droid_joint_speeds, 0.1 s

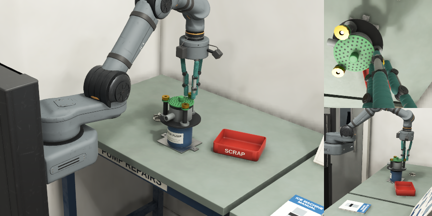R joints 17 -24 39 76 -22 77 -162, 640 12 178, 0 0 -100, 53 85 0, 23. Torso joints 819. Base. Camera -686 -1116 912, 66 63 -42, 70 -72 2

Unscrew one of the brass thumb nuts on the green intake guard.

[-0.01, 0.02, -0.01, 0.01, 0.00, -0.01, 0.15, 0.73, 0.000, 0.000, 0.000, 0.00]
